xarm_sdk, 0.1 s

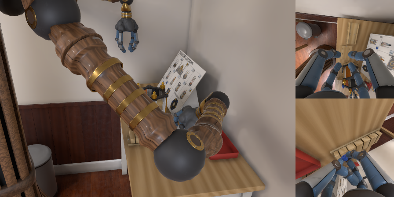R 569 -243 78, 3 63 -78, -2 78 63, 0, tips 0 34 121, 19 -1 180, 0 27 180, -18 -2 181. L 677 345 301, 0 -1 -100, 92 40 0, 39, tips 0 29 179, 29 0 179, 0 -29 179, -29 0 178. Camera -122 -893 694, 55 71 -44, 80 -60 3
right.set_servo_cartesian([568.7, -243.4, 77.6, 141.2, 1.9, 180.0])
right.set_gripper_position(0)
right.move_thumb(0.0, 33.8, 121.0)
right.move_index(19.2, -0.8, 180.3)
right.move_middle(0.1, 26.7, 180.0)
right.move_ring(-17.6, -1.6, 180.8)
left.set_servo_cartesian([677.0, 345.0, 301.4, 179.9, 0.4, 113.6])
left.set_gripper_position(171)
left.move_thumb(0.0, 29.4, 178.6)
left.move_index(29.4, -0.5, 178.6)
left.move_middle(0.0, -29.5, 178.6)
left.move_ring(-29.2, 0.4, 178.5)

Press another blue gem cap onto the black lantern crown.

right.set_servo_cartesian([541.6, -256.1, 77.5, 132.5, 0.9, 178.8])
right.move_thumb(0.0, 33.9, 120.9)
right.move_index(17.4, 0.1, 179.0)
right.move_middle(0.1, 26.5, 180.0)
right.move_ring(-15.2, -1.8, 179.7)
left.set_servo_cartesian([677.0, 345.3, 301.2, 179.9, 0.4, 113.5])
left.set_gripper_position(170)
left.move_thumb(0.0, 29.5, 178.1)
left.move_index(29.7, -0.5, 178.2)
left.move_middle(-0.6, -29.2, 178.3)
left.move_ring(-29.9, 0.3, 178.2)
